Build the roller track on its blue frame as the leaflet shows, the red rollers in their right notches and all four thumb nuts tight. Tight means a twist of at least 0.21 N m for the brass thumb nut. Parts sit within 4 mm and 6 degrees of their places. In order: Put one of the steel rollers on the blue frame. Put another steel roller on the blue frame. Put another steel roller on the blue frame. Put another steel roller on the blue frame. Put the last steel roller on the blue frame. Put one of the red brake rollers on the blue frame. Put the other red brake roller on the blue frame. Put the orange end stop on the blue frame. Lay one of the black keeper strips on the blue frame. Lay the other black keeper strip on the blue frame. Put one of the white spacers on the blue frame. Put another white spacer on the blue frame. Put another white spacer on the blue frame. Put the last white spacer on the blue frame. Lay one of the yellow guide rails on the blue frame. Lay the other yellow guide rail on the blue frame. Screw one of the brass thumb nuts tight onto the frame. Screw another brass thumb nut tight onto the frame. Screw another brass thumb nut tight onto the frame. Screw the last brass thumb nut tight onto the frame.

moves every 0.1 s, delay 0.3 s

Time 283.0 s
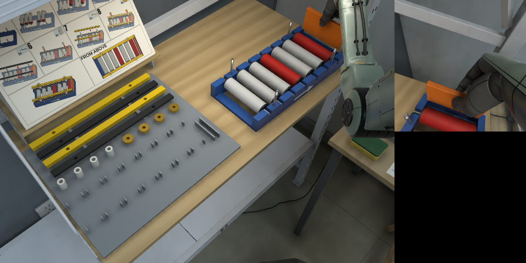C553 R600678490477594526578501562000t520543648i522568650m508554576r486552567e588643369

R499508500
R500504500
R500501500
hold
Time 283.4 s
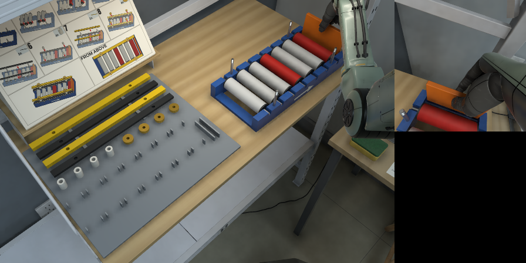C553 R600682490477594525578502562000t520543648i522568650m508554576r486552567e588644368

hold
R500505500
R500511500499501501500
R500513500
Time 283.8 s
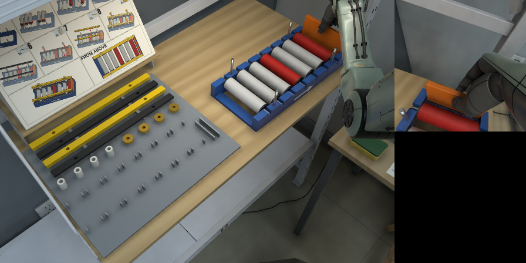C553 R600684490477594525578502562000t520543648i522568650m508554576r486552567e588644368

R500510500
hold
R500501499
hold
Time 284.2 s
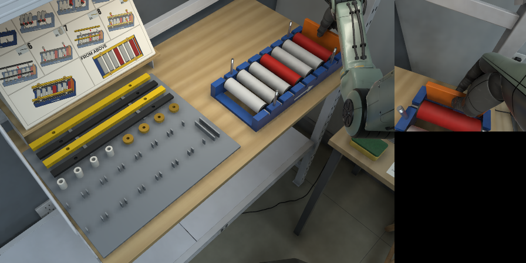C553 R600688490476594525579504562000t520543648i522568650m508554576r486552567e588643368

R500500500
Rt503508498i501492498
Rt501503499i500497499
R500499500t500499500i500501500
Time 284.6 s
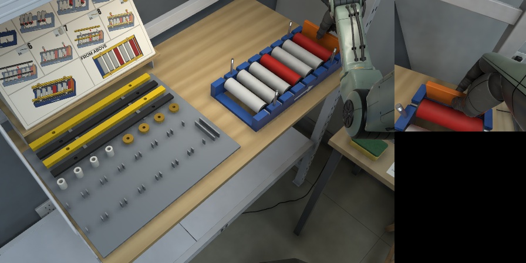C553 R600689490476594525579503562000t520543648i522568650m508554576r486552567e588644368

hold
R500499500t500499500i500501500
R500498500
R500496500t500497500i499503500
R500491500t500494500i499507500m500499503r500499503
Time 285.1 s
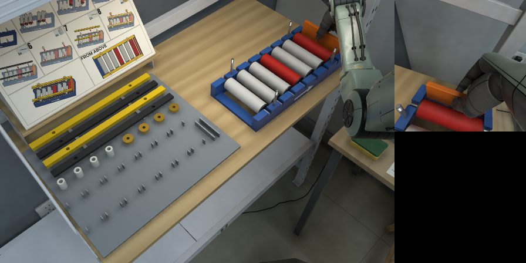C553 R600689490476594525579504562002t520541649i522570650m508554576r486552567e588644368

R500486500t500494500i499507500m500500505r500499506
R500483500i499505500m500497507r500499506
R500483500m500499508r500499506
R500489500m500501505r500498505
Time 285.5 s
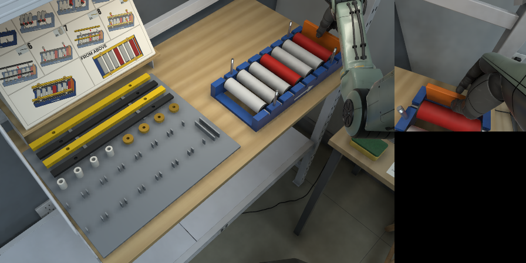C553 R600686490477594525579503562009t519536649i521575650m508553578r486551569e588644368

R500496500m499502504r500498505
Rm499500503
Rm500500503
R500500500m500500502
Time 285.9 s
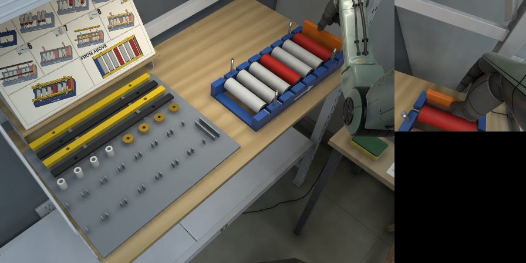C553 R600680490477594525579503562013t519534649i520579650m508552586r487549577e588643369

hold
hold
R501500500
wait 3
R500499500
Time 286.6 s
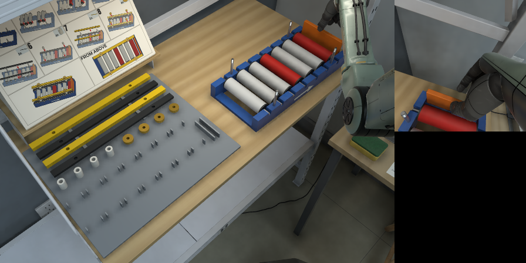C553 R600680490476594525579504562013t519534649i520579650m508552589r487548579e588643369

Re500505501
R500499500e500510502
Re500513503
Re500512503
R500500500e500511503
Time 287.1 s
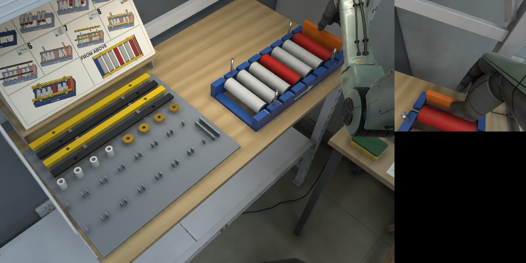C553 R600680490476594525579504562013t519534649i520579650m508552589r487548579e588644370

Re500507502
R500500500
hold
hold
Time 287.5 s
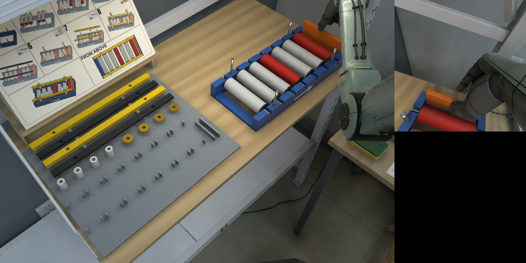C553 R600680490477594525579503562013t519534649i520579650m508552589r487548579e589649371

hold
R494489497500496499500t500502500i500497500
R486480493500493497500t500505500i501495500
R473484485500490496500i501494500
R460494478500488496500t500504500i501494500
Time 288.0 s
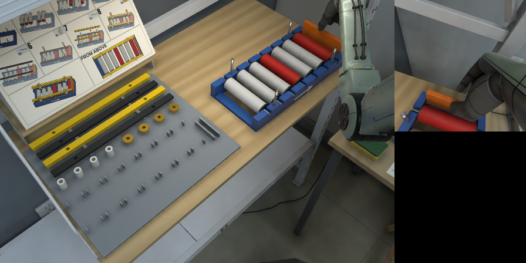C553 R600680490476594524578503562013t519534649i520579650m508552589r487548579e589650371

R454499475500487496500t500504500
R452500474500487495500t500503499i500497499
R452501474499487495500t501507498i501493498m500500498r500500498
R452502474499486496500t500501500i500501500m500500501r500500501
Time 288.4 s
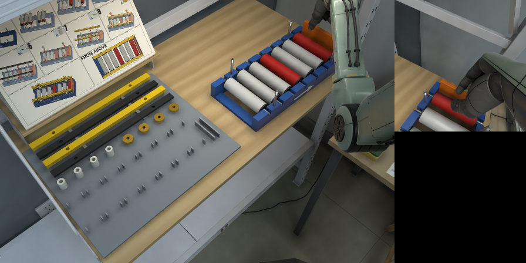C553 R587674482479595521567499574004t520539649i522571650m508552589r487548579e585652366

R452502473499486496500t500501500i500499500m500500501r500501500
R451501473500486496500t500504499i501496499m500500497r500501498
R451500474500486496500t500508497i501491497r500500496
R451501474499486496500t499498501i499504501m500500501r500499501
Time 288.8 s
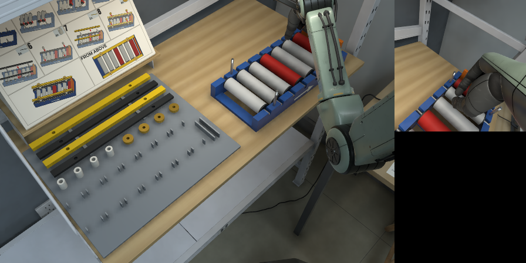C553 R566674470482597517551494586000t520543648i522568649m508552589r487548579e581656356

R451501474499486496500
R452502473499487496500r500500503
R452501473499487496500
R451501474499486496500
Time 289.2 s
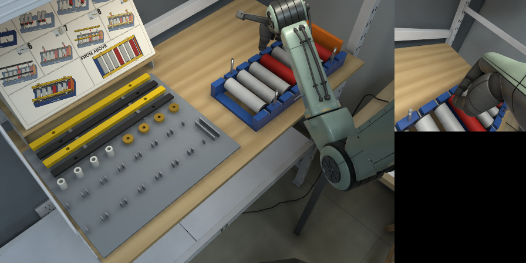C553 R544674458487598514532491594000t520545647i522567649m508552588r487548578e577657349

R451502474499486496500
R452504474499486496500
R452507474500486496500
R452510474500487496500
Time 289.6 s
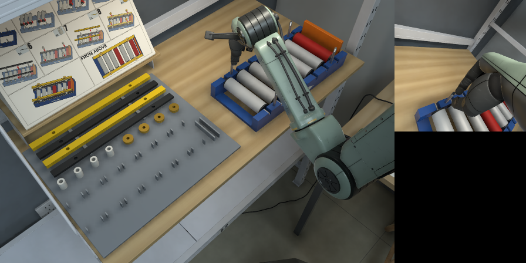C553 R523675446491599511511490599000t519543648i521570650m508552590r487548580e574658345

R453511474499487496500
R452512474499486496500
R452512474499486496500
R453511474499486496500
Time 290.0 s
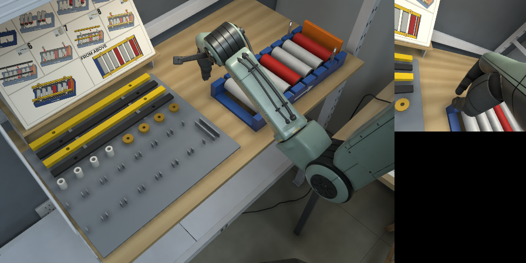C553 R502679434497599510490490599000t519543648i521570650m508552590r487548580e569657343

R453511474500487496500
R453511474500487496500
R453511474499486496500
R453511474499486496500
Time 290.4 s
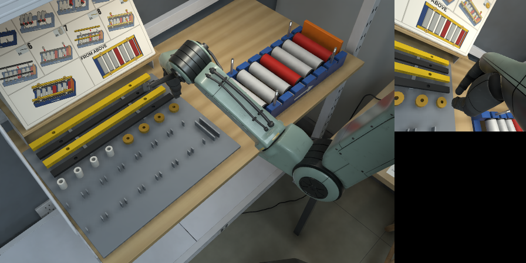C553 R482684423503600509469492595000t519543648i521570650m508552590r487548580e562656343

R453511474500487496500
R453511474500487497500
R455511475499487497500
R460511478499488497500
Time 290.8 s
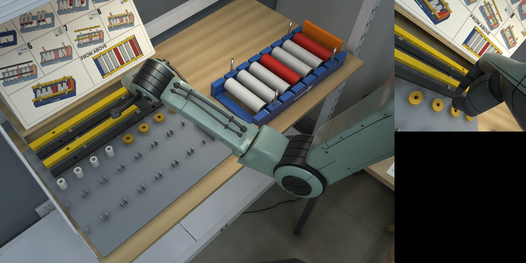C553 R461689411508599510450495586000t519543648i521570650m508552590r487548580e552653343

R470513484500491498500
R481514490500494499500
R492509495
R498503499
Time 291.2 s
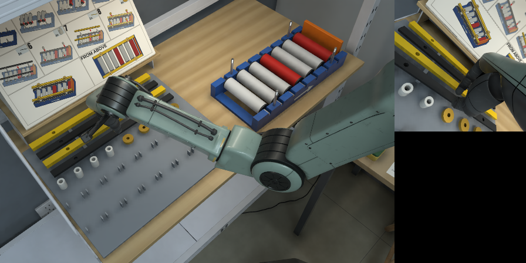C553 R442694400512599512435499576000t519543648i521570650m508552590r487548580e540647343

hold
hold
hold
R500502503499500500500t501498500i500502500
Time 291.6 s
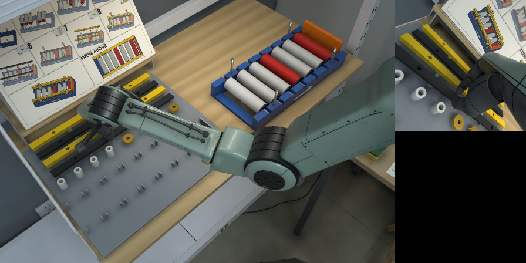C553 R439697398513598512432500573000t519543648i521570650m508552590r487548580e536646343

R499505504t500494500i499505500
R499505503t500493500i499506500
R500503501i499505500
R500503500
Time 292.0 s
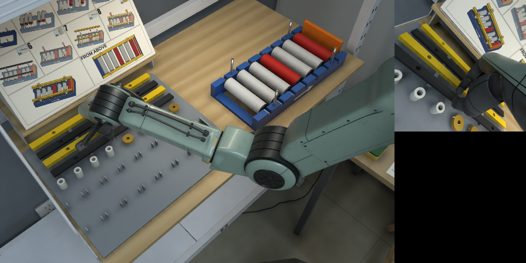C553 R439698399513599512432500573001t520542648i521571650m508552590r487548580e536646344

R500505500
R500505500
R500505500
R501504500
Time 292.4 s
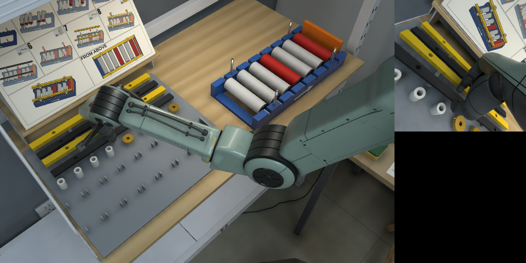C553 R439700399513599511432500573010t519536648i521576650m508553590r487548580e536645344

R501503500i500501500
hold
R500501500
Ri499502500
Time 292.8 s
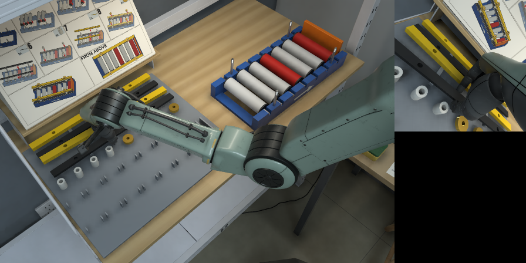C553 R439702399512599512432500573010t519535648i521576650m508553590r487548580e536645344

hold
Rt500501500i500501501
Rt500505500i500497500
Ri500496500
Rt500504500i500495500
Ri500497499
Rt501509497i501491497m500500497r500500497
